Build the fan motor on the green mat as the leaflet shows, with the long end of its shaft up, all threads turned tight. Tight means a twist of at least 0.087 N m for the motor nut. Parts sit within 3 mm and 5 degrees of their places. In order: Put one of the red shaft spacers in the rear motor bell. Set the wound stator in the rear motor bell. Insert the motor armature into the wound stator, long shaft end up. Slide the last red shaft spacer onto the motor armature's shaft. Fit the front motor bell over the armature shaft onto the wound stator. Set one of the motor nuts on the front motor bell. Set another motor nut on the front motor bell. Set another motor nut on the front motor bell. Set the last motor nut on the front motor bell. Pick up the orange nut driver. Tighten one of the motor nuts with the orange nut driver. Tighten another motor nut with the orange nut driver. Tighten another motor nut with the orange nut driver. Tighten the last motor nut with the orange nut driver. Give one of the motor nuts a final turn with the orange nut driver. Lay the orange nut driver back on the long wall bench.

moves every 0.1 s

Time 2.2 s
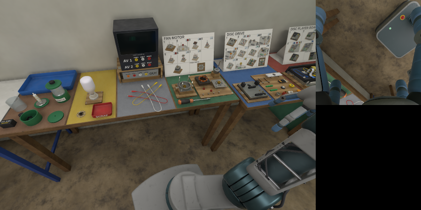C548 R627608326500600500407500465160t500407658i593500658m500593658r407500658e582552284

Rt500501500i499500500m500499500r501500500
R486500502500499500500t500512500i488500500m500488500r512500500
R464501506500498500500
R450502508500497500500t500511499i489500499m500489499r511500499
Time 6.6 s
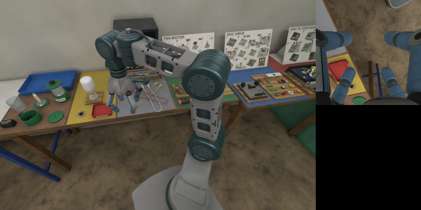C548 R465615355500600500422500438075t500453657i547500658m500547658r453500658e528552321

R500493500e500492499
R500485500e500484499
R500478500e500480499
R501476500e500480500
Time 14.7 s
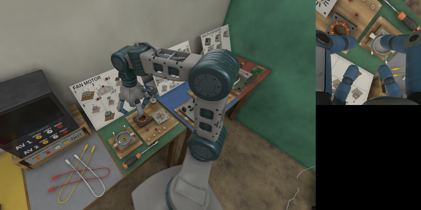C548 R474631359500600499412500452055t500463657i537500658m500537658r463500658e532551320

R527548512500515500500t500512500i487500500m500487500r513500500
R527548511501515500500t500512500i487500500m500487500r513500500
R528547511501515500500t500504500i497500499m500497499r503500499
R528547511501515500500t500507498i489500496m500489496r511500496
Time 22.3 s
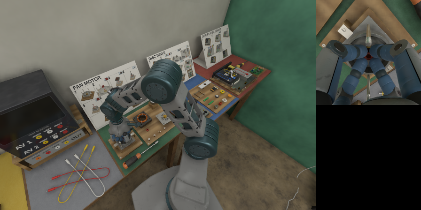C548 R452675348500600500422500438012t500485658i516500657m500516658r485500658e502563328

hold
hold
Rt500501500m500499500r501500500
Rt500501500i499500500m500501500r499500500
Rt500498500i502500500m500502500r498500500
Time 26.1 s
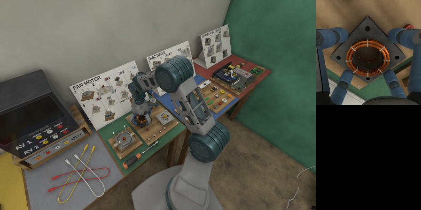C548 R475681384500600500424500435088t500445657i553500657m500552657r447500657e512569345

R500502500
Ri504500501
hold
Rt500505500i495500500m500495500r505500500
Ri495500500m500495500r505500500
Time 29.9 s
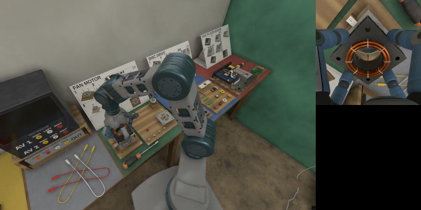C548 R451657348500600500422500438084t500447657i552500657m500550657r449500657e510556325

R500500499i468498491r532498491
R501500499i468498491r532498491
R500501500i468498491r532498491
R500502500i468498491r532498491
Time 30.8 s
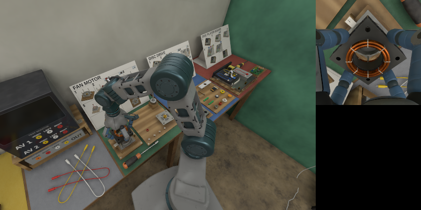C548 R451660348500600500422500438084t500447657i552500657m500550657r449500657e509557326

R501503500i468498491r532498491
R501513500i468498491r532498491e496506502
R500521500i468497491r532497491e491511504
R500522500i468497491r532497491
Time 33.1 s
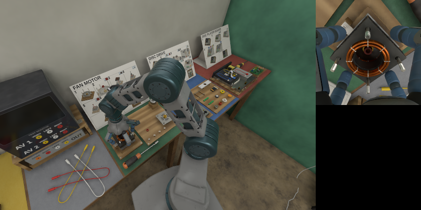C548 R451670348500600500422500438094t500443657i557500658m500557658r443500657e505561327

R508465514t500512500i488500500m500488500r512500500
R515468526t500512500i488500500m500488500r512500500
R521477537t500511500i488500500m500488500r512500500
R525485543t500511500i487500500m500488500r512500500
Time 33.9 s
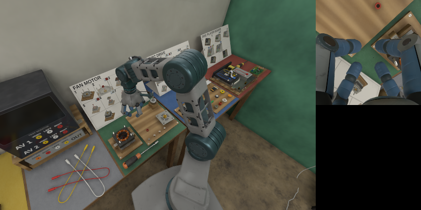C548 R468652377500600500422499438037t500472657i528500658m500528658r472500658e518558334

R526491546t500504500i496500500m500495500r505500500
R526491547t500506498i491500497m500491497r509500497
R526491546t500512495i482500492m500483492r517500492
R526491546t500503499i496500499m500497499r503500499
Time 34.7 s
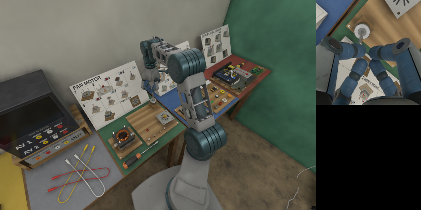C548 R491645415500600499422499438018t500480656i516500654m500517654r483500654e522566352

R506505512e502509508
hold
hold
hold
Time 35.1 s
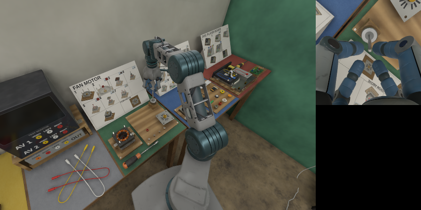C548 R492647418500600500422500438027t500477658i523500657m500523657r477500657e523568354

hold
hold
R500515499
R500529498
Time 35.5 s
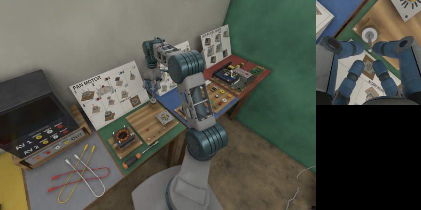C548 R492649418500600500422500438027t500477658i523500657m500523657r477500657e523568355

R500532498
R500526499
R500518499
R500511500
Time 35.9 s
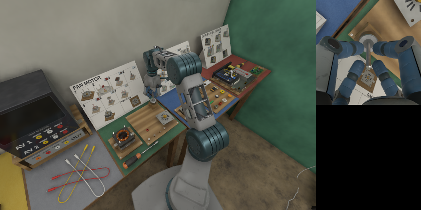C548 R492660417500600500422500438027t500477658i523500657m500523657r477500657e522571356

R500505500
hold
hold
Rt500505500i496500501m500496501r504500501
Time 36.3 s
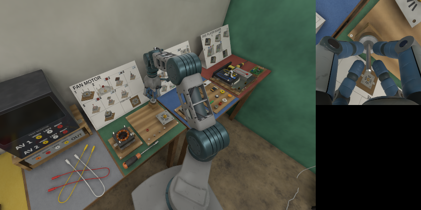C548 R492662417500600500422500438027t500477658i523500657m500523657r477500657e522571356

hold
Rt500506500i495500500m500495500r505500500
Rt500506500i494500500m500494500r506500500
Rt500506500i494500500m500494500r506500500
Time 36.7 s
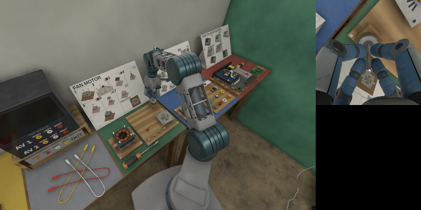C548 R492662417500600500422500438014t500484658i517500658m500517658r483500658e522571356

Rt500506500i494500500m500495500r505500500
Rt500506500i494500500m500494500r506500500
Rt500504500i494500500m500494500r506500500
Rt500500499i494500499m500494499r506500499
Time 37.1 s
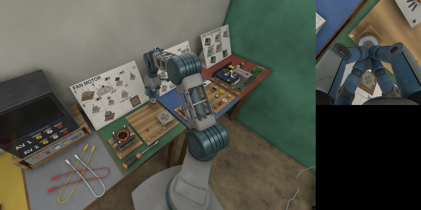C548 R492662417500600500422500438005t500488659i512500659m500512659r488500659e522571356

R500500500t500503499i497500499m500497499r502500499
Rt500512494i484500491m500485491r515500491
Rt500521488i472500481m500473482r527500482
Rt500525483i464500473m500465473r535500474
R500498500r533500475
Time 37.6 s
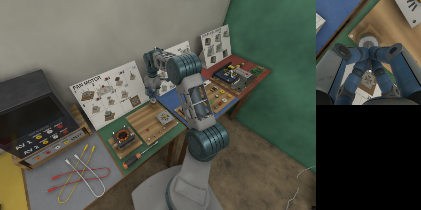C548 R492662417500600500422500438001t500491657i510500658m500511658r490500657e522571356

R500494500i466500474
R500487500t500523485
R500480500
R500477500
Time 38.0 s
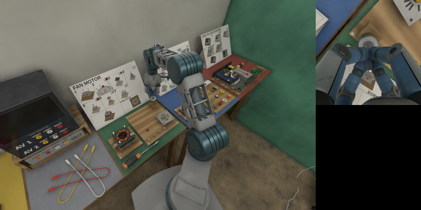C548 R493656417500600500422500438001t500491657i510500658m500511658r490500657e522570355

R499478500
R499486500
hold
hold
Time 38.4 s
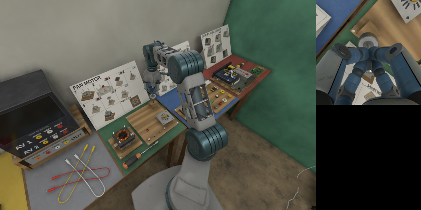C548 R492652417500600500422500438001t500491657i510500658m500511658r490500657e523568354

R498494496
R494489489
R485486474
R478487460
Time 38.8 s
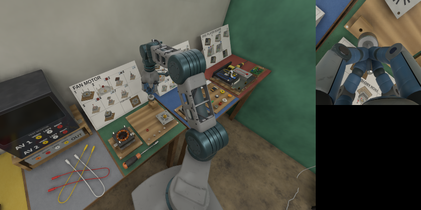C548 R488648410500600500422500438001t500491657i510500658m500511658r490500657e522565350

R474487453
R474487453
R473488454
R473488453499499500500
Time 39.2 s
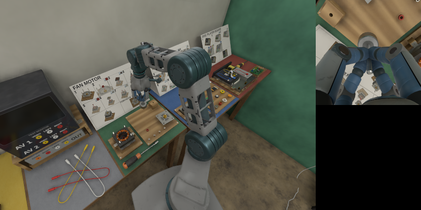C548 R476643390500600501422500438001t500491657i510500658m500511658r490500657e521558338

R473487453
R474487453
R474488453
R474488453
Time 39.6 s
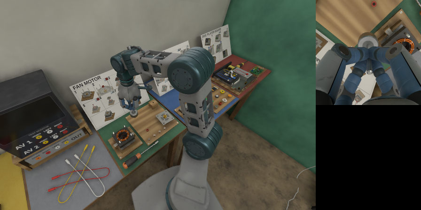C548 R465638370500600501422500437001t500491657i510500658m500511658r490500657e521554329

R473489454
R474493455
R476507458
R479520463e488505496
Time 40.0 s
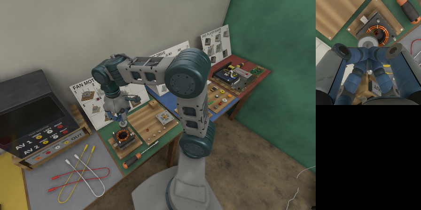C548 R454639352500600500422500437001t500491657i510500658m500511658r490500657e518553324

R488526478
R497525492
R500520500t500522486i466500473m500465473
R500513501
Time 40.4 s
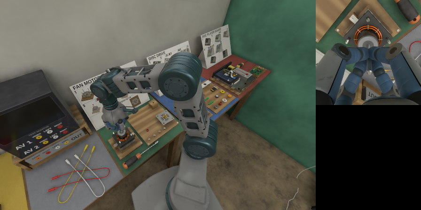C548 R452649348500600500422500437001t500491657i510500658m500511658r490500657e514555324

R501505501
R501501500
hold
R500499500
hold
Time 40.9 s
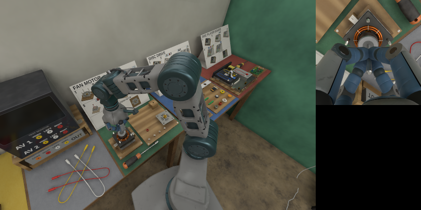C548 R452650348500600500422500437001t500491657i510500658m500511658r490500657e513556324

R501499501499500501500
R501500501498500502500
R501502500
R500504500
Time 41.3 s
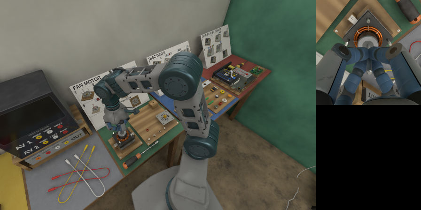C548 R452651348498600498422497437001t500491657i510500658m500511658r490500657e514556325

R499504499
R500503500
R501502500m500465472
R500500500
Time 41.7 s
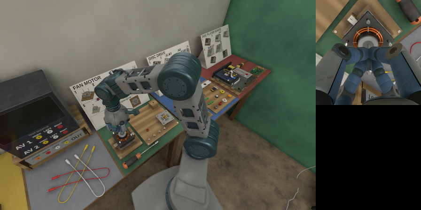C548 R452653348498600498422497437001t500491657i510500658m500511658r490500657e513556325

hold
hold
hold
R500501500
R500503500
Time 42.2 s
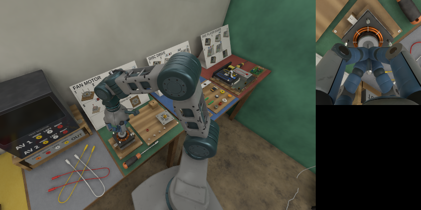C548 R452653348498600498422497437001t500491657i510500658m500511658r490500657e513556325

R501504500
R501504500
hold
hold
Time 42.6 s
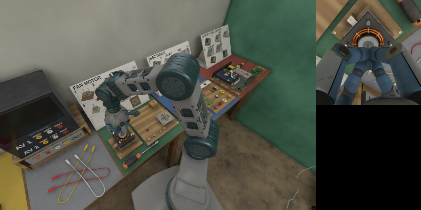C548 R452655348498600498422497437001t500491657i510500658m500511658r490500657e513556325

hold
R500505500
R500511500
R500510500
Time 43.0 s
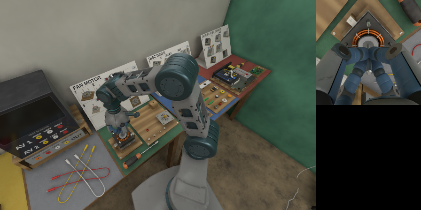C548 R452657348498600498422497437001t500491657i510500658m500511658r490500657e511557326

R500505500
R500501500
R500500500
Rt500521486i466501473m501464471
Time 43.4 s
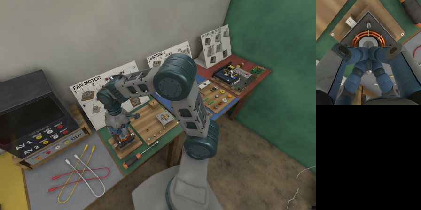C548 R452659348498600498422497437001t500490657i510500658m500511658r490500657e511557326

hold
R500500499t500516491i473501481m500472480r525501483
Rt500506497i490500494m500490494r509500495
Rt500499500i501500500m500501500r499500500
Rt500497500i503500500m500503500r497500500
Rt500495500i505500500m500505500r495500500
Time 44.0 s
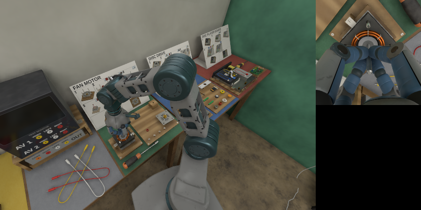C548 R452659348498600498422497437007t500488658i513500658m500514658r487500658e511557326

Rt500488499i512500499m500512499r488500499
Ri510500499m500510499
Rt500493500i507500500m500506500r493500500
Ri502500500
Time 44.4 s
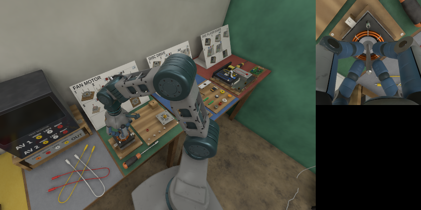C548 R452659348498600498422497437027t500477658i523500658m500523658r477500657e511557326

hold
hold
Rr501500500
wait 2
R501489500t500502499i496500499m500496498r503500499
R501478501t500505498i492500497m500491497r508500497
R500471501t500502499i497500499m500496499r503500499
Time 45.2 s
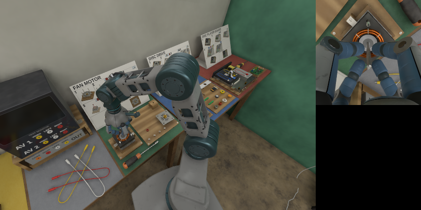C548 R452655348498600498422497437022t500479657i520500657m500520657r480500657e513556325

R502472502t500500501i502500501m500502501r499500501
R515479509r496500502
R528489517501500499500i503500501
R535507521
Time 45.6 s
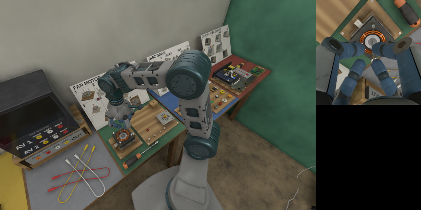C548 R458646352498600499422498437023t500479658i521500657m500521657r479500657e520554324

R535523521
R533532521
R533535520
R532537519501500499500
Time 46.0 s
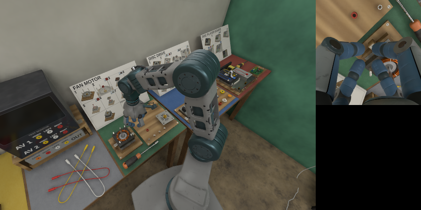C548 R473658360499600499422498437024t500479658i522500657m500522657r479500658e524555326

R530537518
R524534515
R516529510
R508517505
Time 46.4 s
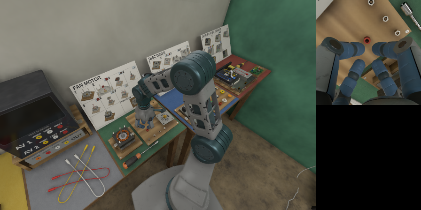C548 R483673367500600499422499437024t500479658i522500657m500522657r479500658e523558332

hold
hold
R500499499
R500503499
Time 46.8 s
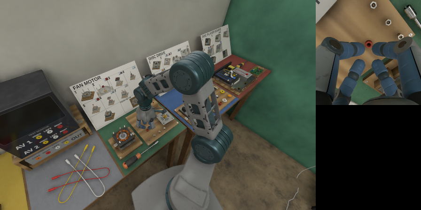C548 R484674367500600500422499437024t500479658i522500657m500522657r479500658e523559332

R500517499
R500530499e487513511
R500529500e488516511
R500519500
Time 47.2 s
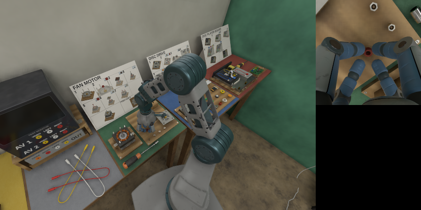C548 R484683367500600499422500437024t500479658i522500657m500522657r479500658e518563336

R500508500501501500500
hold
hold
Rt500505500i495500500m500495500r505500500
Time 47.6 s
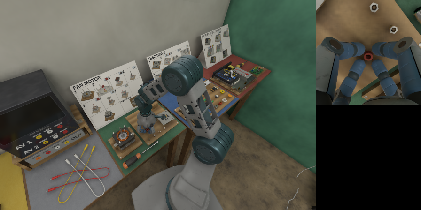C548 R484685367500600500422500438023t500479658i522500657m500521657r479500657e517564337

hold
Rt500505500m500495500r505500500
Rt500505500i495500500m500495500r505500500
Rt500505500i495500500m500495500r505500500
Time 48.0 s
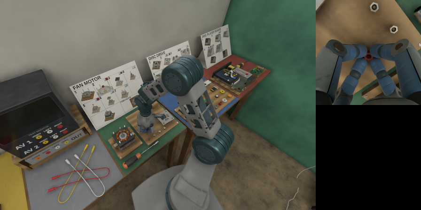C548 R483685367500600500422500438014t500484658i517500657m500517658r484500658e517564337

Rt500501500i499500500m500499500r501500500
Rt500501499i499500499m500498499r502500499
hold
hold
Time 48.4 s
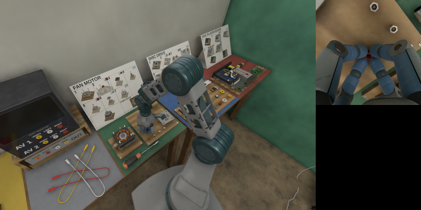C548 R483685367500600500422500438012t500485658i516500658m500516658r485500658e517564337

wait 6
R500500500
hold
hold
R500499500
hold
R500497500
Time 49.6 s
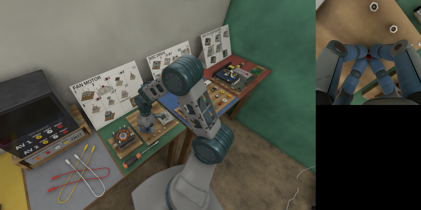C548 R483685367500600500422500438013t500485658i516500658m500516658r485500658e517564337

R500494500
R501493500
R501495500
R500498500
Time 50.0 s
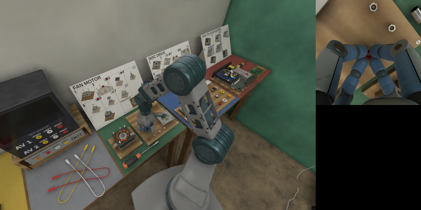C548 R484683367500600500422500438013t500485658i516500658m500516658r485500658e519563336

hold
hold
R498489499
R494477497
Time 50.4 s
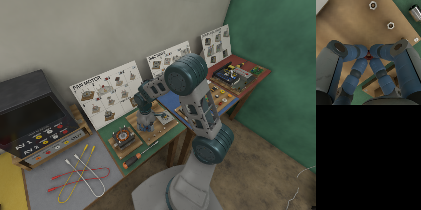C548 R483679366500600500422500438013t500485658i516500658m500516658r485500658e519562335

R485466491
R476459486
R471456483
R470457481
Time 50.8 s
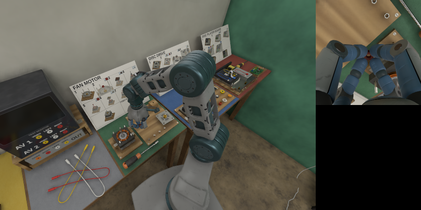C548 R473662361500600501422500438013t500485658i516500658m500516658r485500658e522556328

R469458481
R467459481
R464466479
R463477478
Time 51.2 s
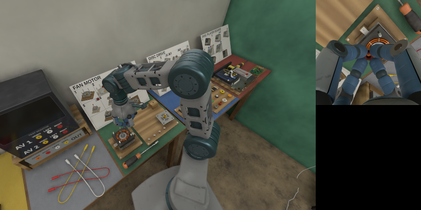C548 R459646352500600501422500438013t500485658i516500658m500516658r485500658e520553324

R471491482
R482501489
R492503495
hold
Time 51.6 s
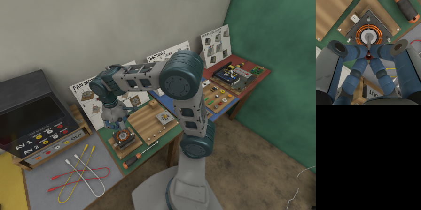C548 R452646348500600500422500438013t500485658i516500658m500516658r485500658e514554324

hold
R500500500
hold
R500501500
R500502500
R501503500
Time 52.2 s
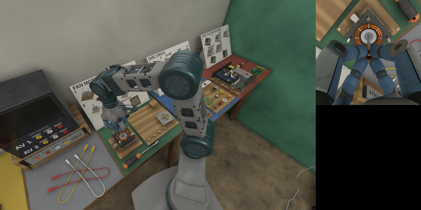C548 R452646348500600500422500438013t500485658i516500658m500516658r485500658e514554324

R501504500
R500505500
R500504500
R500502500
